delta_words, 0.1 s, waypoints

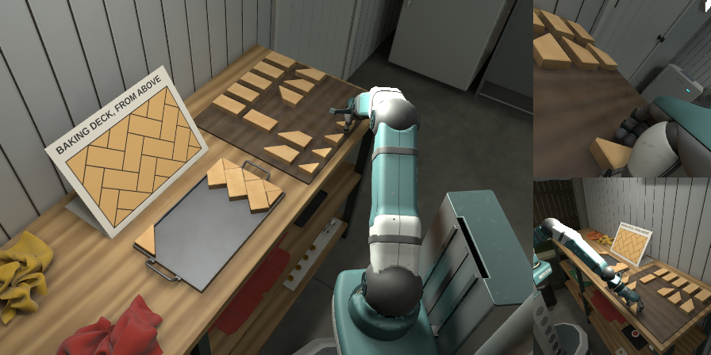R 295 1081 1176, -10 99 10, 21 -8 97, 45, tips 15 17 125, 21 77 126, 4 77 125. Base. Camera 1114, 2 76 65, 100 -3 0

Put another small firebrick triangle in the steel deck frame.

R right 0 tipaway 0 close 7t500506500i500494500m500495500 B500500500
